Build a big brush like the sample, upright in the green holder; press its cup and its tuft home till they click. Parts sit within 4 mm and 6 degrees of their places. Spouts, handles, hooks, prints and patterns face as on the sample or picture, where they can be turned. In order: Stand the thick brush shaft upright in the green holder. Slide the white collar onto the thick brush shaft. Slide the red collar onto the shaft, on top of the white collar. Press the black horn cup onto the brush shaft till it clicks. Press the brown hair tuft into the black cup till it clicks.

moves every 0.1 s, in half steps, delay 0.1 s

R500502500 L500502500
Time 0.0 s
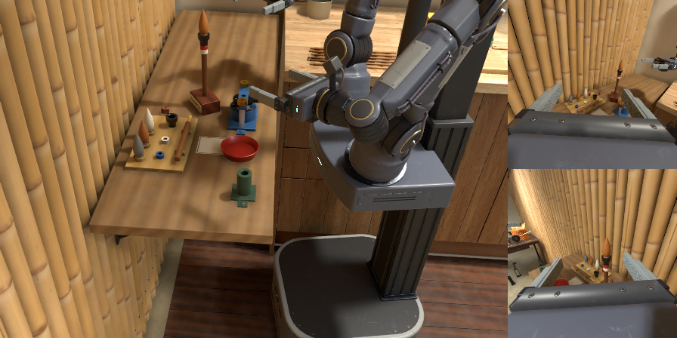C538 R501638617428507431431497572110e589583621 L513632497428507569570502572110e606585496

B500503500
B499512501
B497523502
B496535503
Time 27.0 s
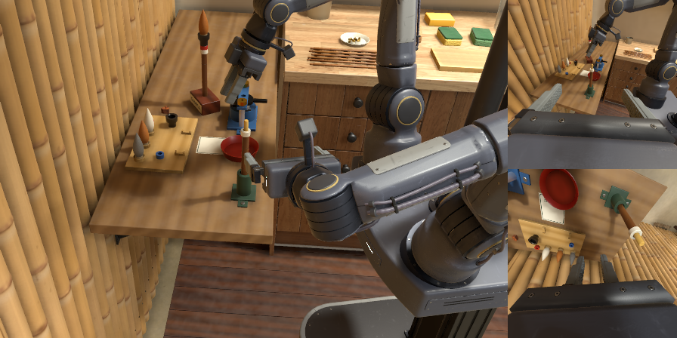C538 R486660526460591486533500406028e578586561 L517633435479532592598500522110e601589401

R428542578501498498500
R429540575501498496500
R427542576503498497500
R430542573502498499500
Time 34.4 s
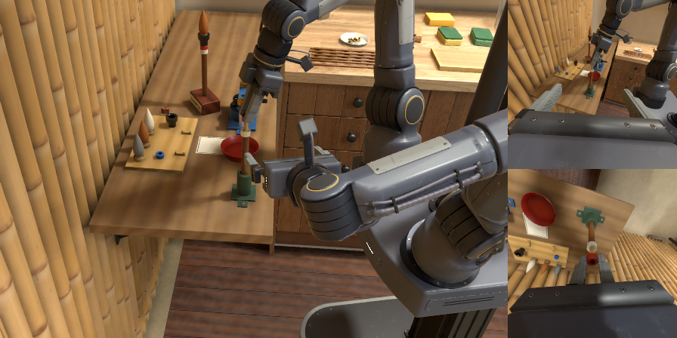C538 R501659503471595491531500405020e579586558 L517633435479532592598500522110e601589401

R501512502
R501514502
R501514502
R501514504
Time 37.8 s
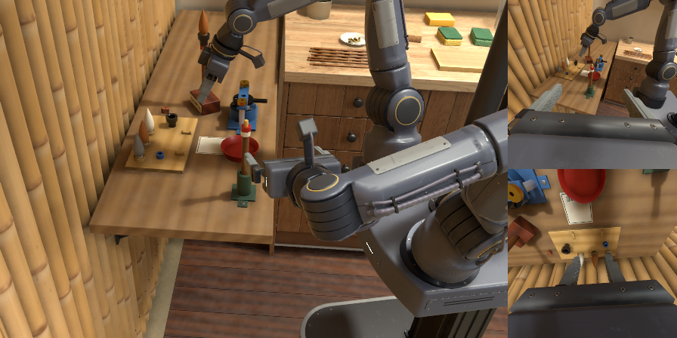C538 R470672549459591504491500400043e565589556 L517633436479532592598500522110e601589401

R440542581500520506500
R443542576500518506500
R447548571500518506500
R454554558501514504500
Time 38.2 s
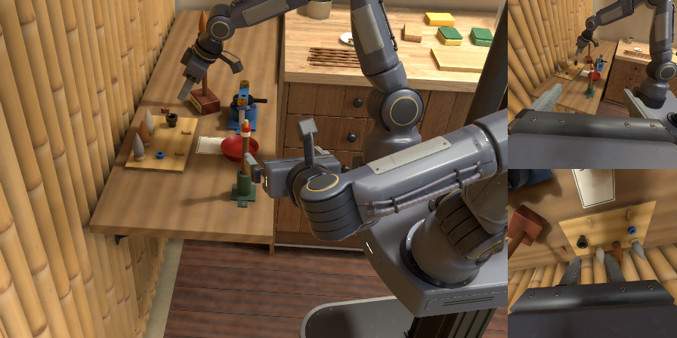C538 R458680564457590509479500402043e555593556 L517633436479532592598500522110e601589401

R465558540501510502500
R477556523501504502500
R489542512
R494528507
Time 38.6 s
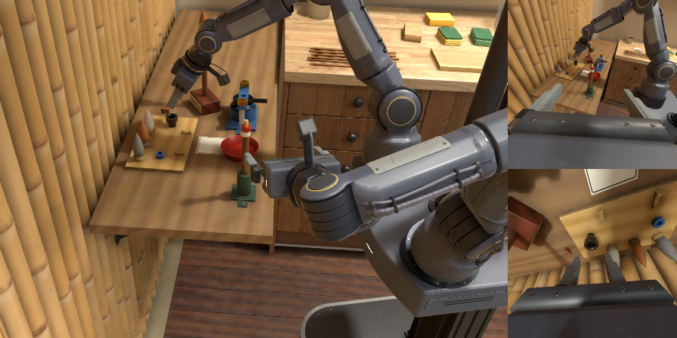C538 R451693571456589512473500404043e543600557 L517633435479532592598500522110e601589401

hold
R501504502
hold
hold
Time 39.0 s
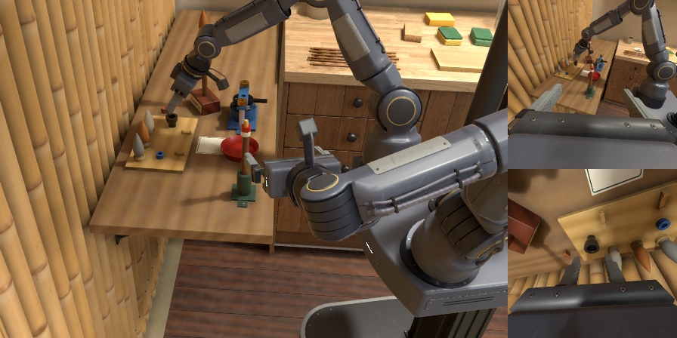C538 R451694571456589512473500404043e542601557 L517633435479532592598500522110e601589401

R499508504
R499516504
R495528505
R492538506
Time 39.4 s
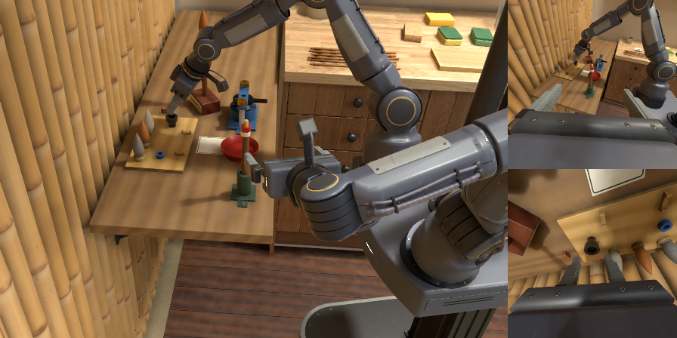C538 R451696571456589512473500404043e541602557 L517633436479532592598500522110e601589401

R492544506
R493542504
R495532503
R497520503
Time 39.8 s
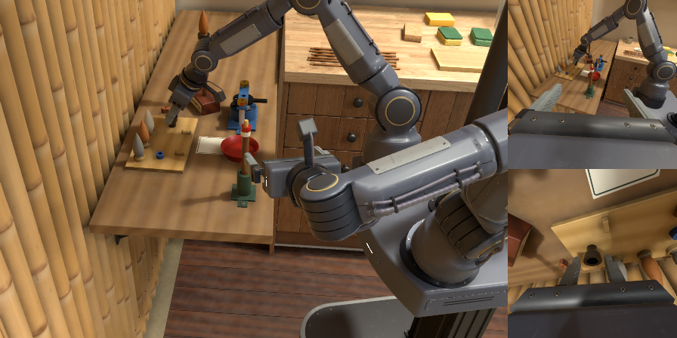C538 R449705572456589512473500404043e536606558 L517633436479532592598500522110e601589401

R499510504
hold
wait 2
R501502502500502500460
R501502502500502500460
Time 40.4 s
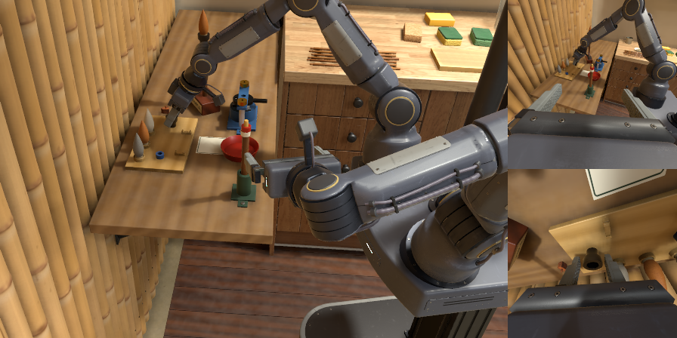C538 R448706572456589512473500404043e535607558 L517633436479532592598500522110e601589401

R501502502500500500460
hold
R501502504500500500467
hold
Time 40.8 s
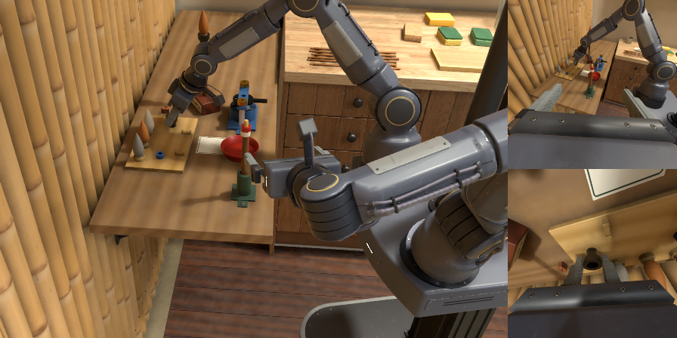C538 R449706572456589513473500404032e535607557 L517633436479532592598500522110e601589401

R501498502
R504488501
R506472500
R511454499
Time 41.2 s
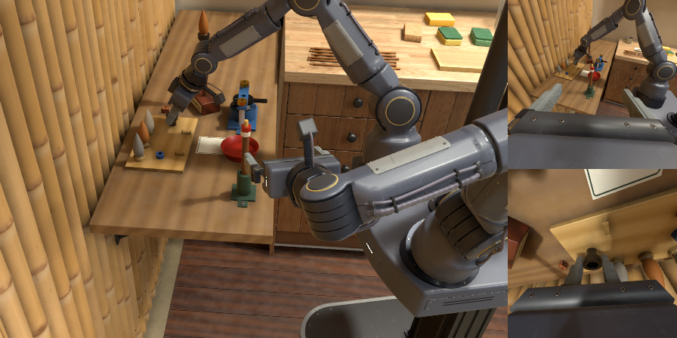C538 R449704572456589513473501404032e536606557 L517633436479532592598500522110e601589401

R519436490498498499500
R530426479498494499500
R541426461500490500500
R548436442500486500500
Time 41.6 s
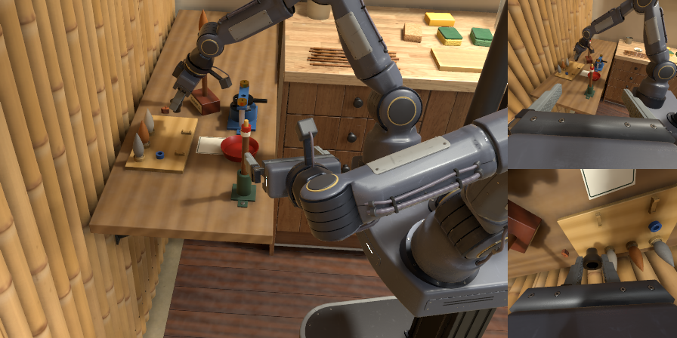C538 R455688566455589511477500403032e548596556 L517633436479532592598500522110e601589401

R551448433500482500500
R553454429500480500500
R556456428498480499500
R556458428499482498500
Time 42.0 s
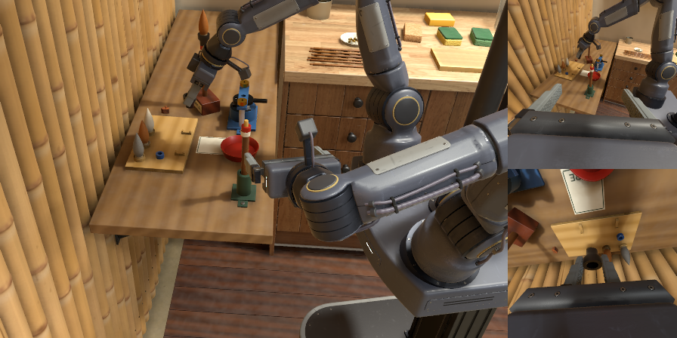C538 R465678552454588506489500401032e559590555 L517633435479532592598500522110e601589401

R556456426498482499500
R556456426500480500500
R557456424500480500500
R554456425501480498500
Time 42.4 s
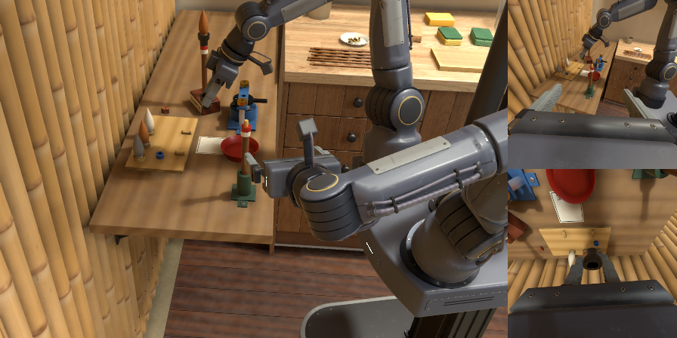C538 R477668536454589499503500400032e573586557 L517633436479532592598500522110e601589401

R554456425499480498500
R556454426498480499500
R556456428498482499500
R556456428500482500500
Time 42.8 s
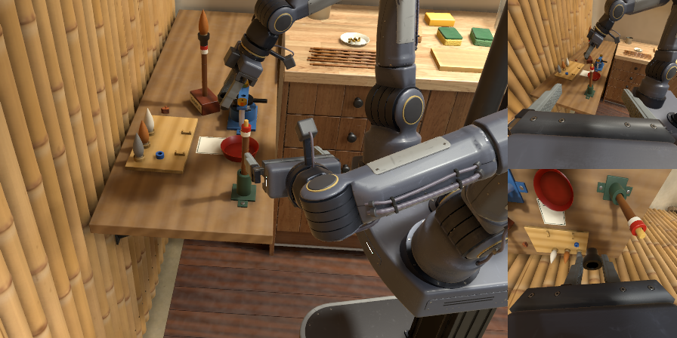C538 R489658519455589492517500402032e582586561 L517633436479532592598500522110e601589401

R550466434500482500500
R544480443500484500500
R531498460498488499500
R517512482
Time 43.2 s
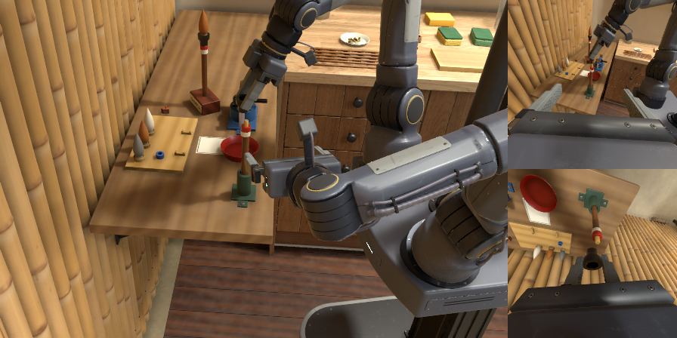C538 R499651505456589487529500404032e586586563 L517633435479532592598500522110e601589401

R507516496
hold
hold
hold
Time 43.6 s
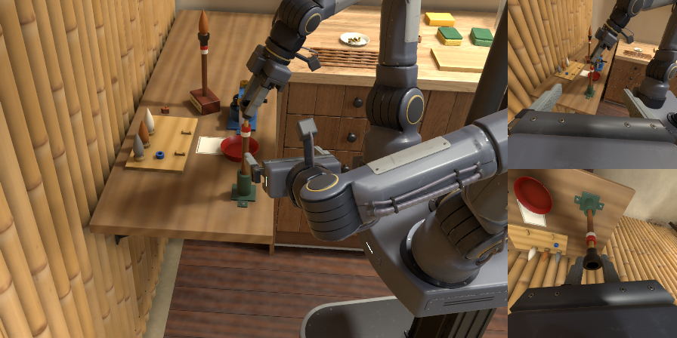C538 R501653503456589486530500405032e586586563 L517633436479532592598500522110e601589401

R499504504
R499508504
R499512504
R501514504
R501514502
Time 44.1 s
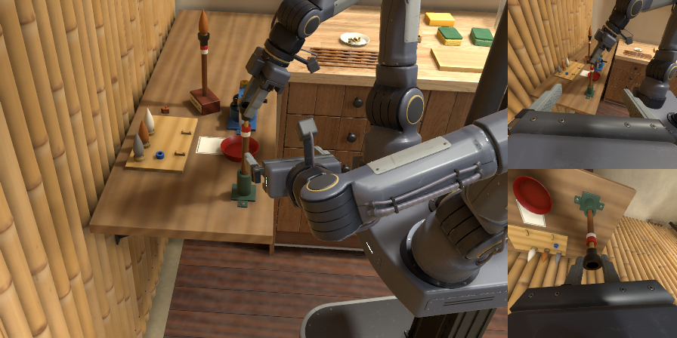C538 R500655503456589486530500405032e585586563 L517633436479532592598500522110e601589401

R501512502
R501512502
R501510504
R501508504
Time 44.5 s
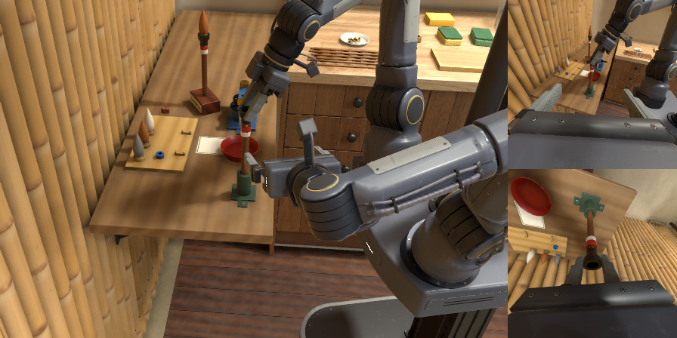C538 R500657503456589486530500405032e585586562 L517633436479532592598500522110e601589401

hold
hold
R501502502
R501510502
R501518502
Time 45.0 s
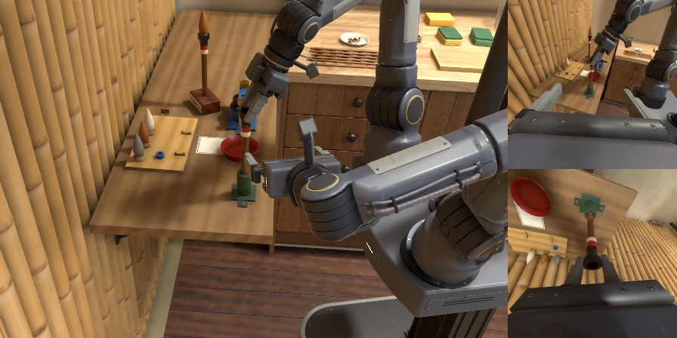C538 R500658503456589486530500405032e585586562 L517633436479532592598500522110e601589401

R501520504
R503524505
R502530507
R501534504
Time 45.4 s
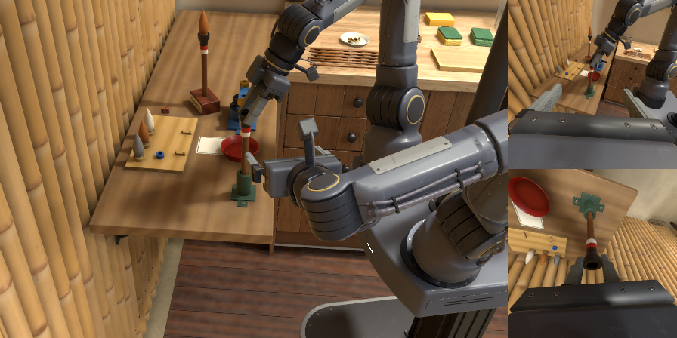C538 R500659503455588485530500405032e584586562 L517633436479532592598500522110e600589401

R500538506501500496500
R502540507
hold
hold
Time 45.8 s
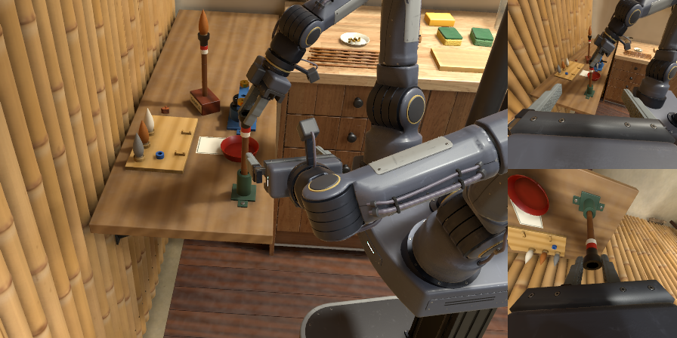C538 R500659503454587485531500405032e585586562 L517633436479532592598500522110e600589401

R500530506
R500520506
R500512506
R501506504
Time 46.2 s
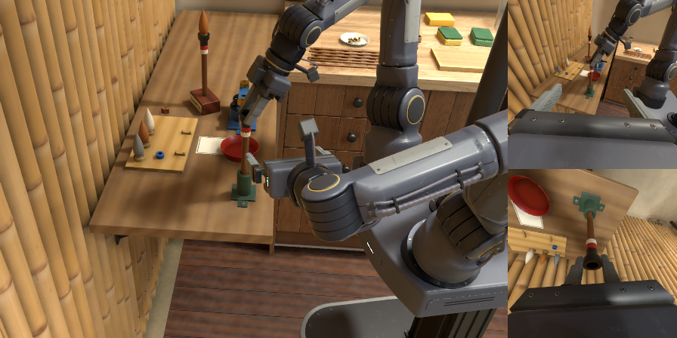C538 R500659503455588485531500405032e585586562 L517634436479532592598500522110e600589401

R501504502
R503504503
hold
hold
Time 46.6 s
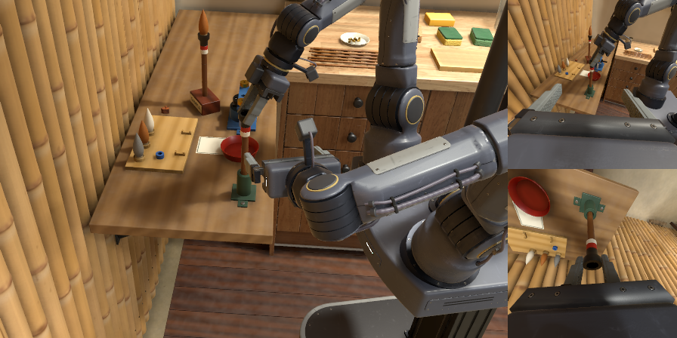C538 R500659503455588486530500405032e584586562 L517633435479532592598500522110e601589401

hold
hold
R501504504501500498511
hold
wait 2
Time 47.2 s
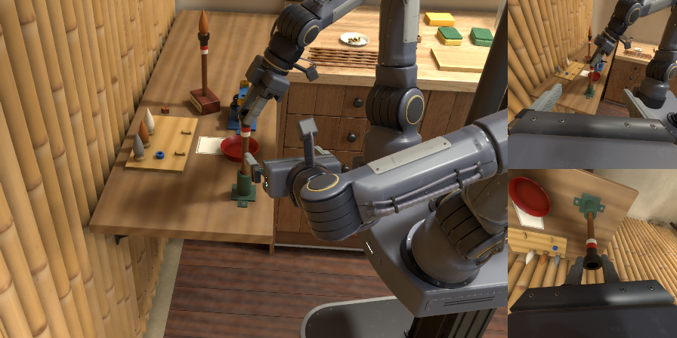C538 R500660503456589486530500405042e584586562 L517633436479532592598500522110e601589401

R501502502
hold
R503496503
R507488506
R512470509
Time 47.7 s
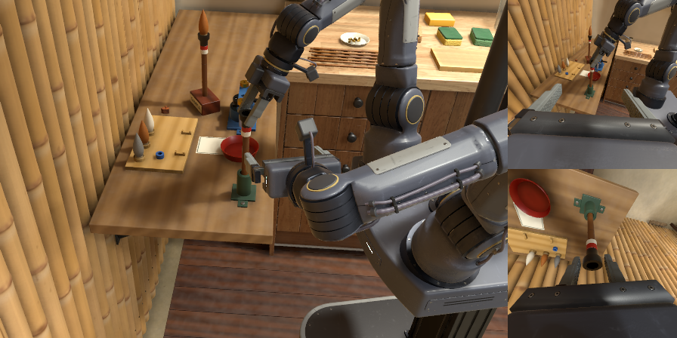C538 R501659503456589486530500405043e585586562 L517633435479532592598500522110e601589401

R517448513
R500450525500504500500
R466472545500512500500
R435500558500516500500
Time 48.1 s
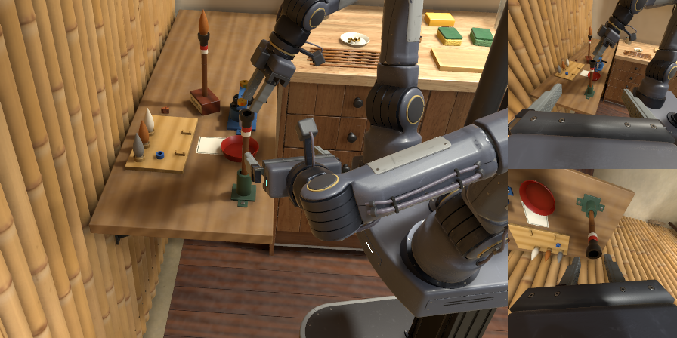C538 R501649507456589487529500404043e588587564 L517633436479532592598500522110e601589401

R418528559500518500500
R413544556500518500500
R414548554500516500500
R413548556500516500500
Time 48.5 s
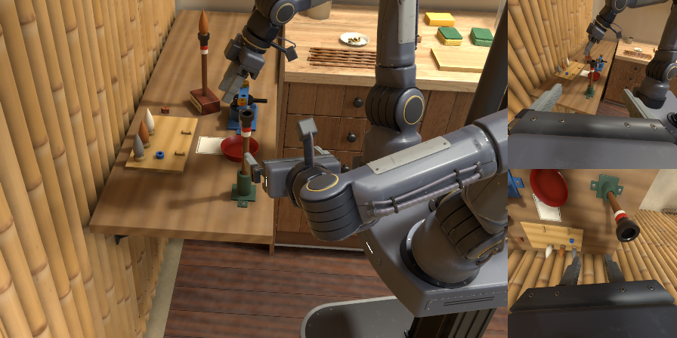C538 R486654517455589492517500401043e580586560 L517633436479532592598500522110e601589401

R415546557500516500500
R413548558499518502500
R411548556499518502500
R414546554499516502500
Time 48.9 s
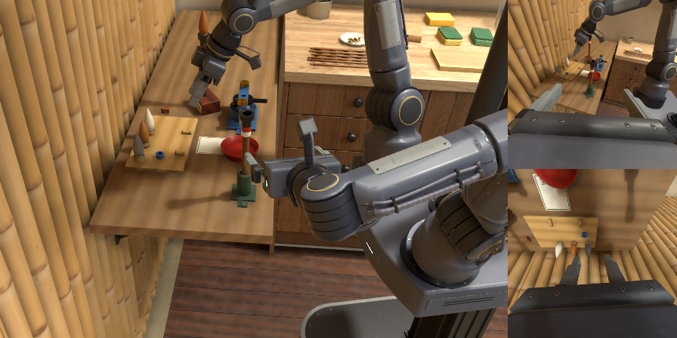C538 R464665530455589498503500400043e560589552 L517633436479532592598500522110e601589401

R413548556500518500500
R416550553500516500500
R424554546501514502500
R439558538501512502500
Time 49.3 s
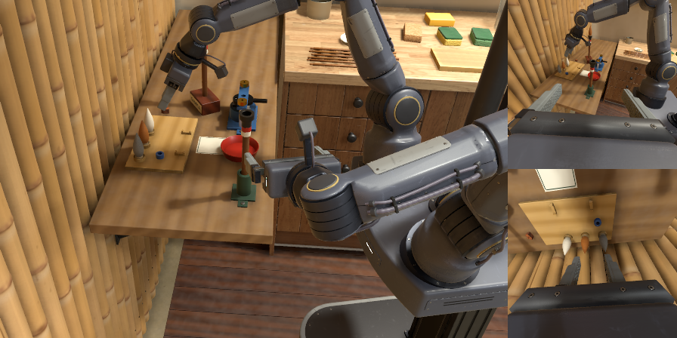C538 R448674540455589503492500400043e547595549 L517633436479532592598500522110e601589401

R456562526499508502500
R474556514
R486540505
R495524503
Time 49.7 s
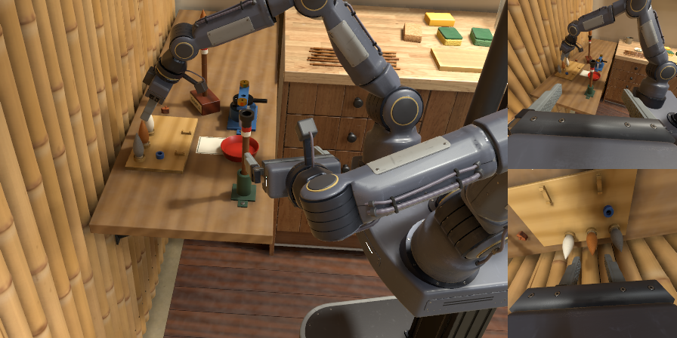C538 R437687546455589506486500401043e534605548 L517633436479532592598500522110e601589401

hold
hold
hold
R499510502
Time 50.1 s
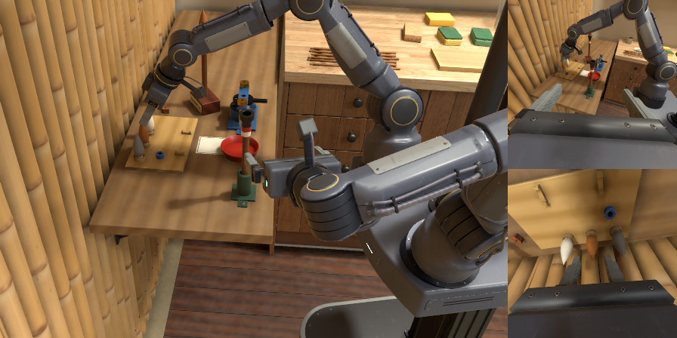C538 R436689546454589506486500401043e534605548 L517633436479532592598500522110e601589401

R497520503
R493536504
R489550503
R489556503
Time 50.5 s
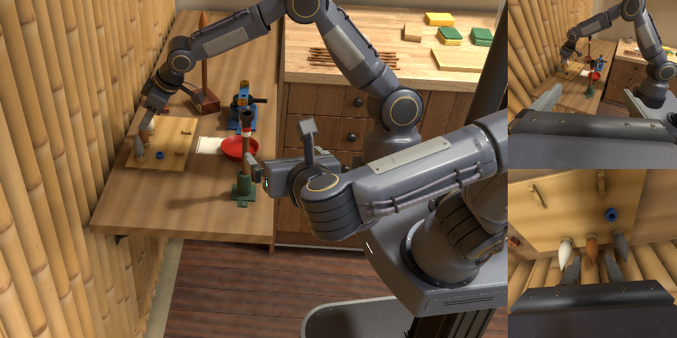C538 R435696546454589506486500401043e531608548 L517633436479532592598500522110e601589401

R491550504
R493538504
R495524505
R499514504
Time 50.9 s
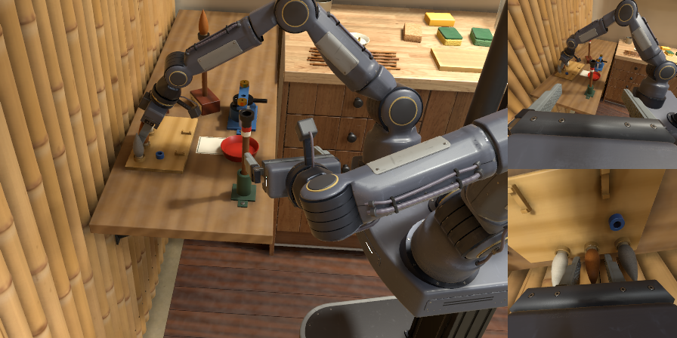C538 R433704546454589506486500401043e527612547 L517633436479532592598500522110e601589401

hold
hold
hold
R501500502500500500472
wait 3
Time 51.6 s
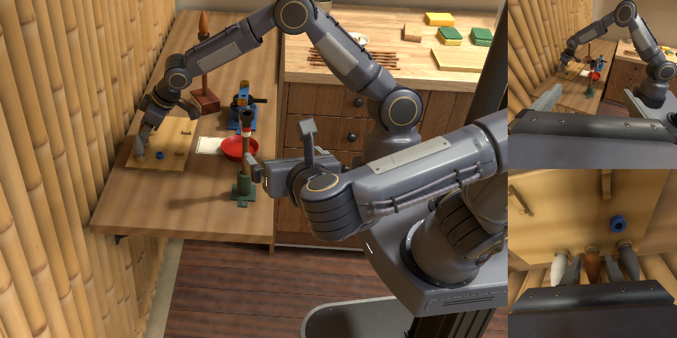C538 R433705546454589506486500401043e526613547 L517633435479532592598500522110e601589401

hold
hold
hold
R501494502
